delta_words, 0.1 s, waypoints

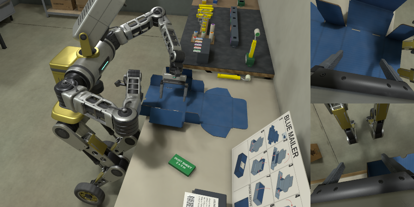R -120 838 896, -10 99 4, 23 -2 97, 110. L 81 826 973, -11 87 -49, -97 0 23, 110. Base. Camera 1658, -1 66 75, 100 1 0

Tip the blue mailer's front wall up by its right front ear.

R right 0 tipaway 0 open 1 L away 1 tipaway 0 open 1 B500500500
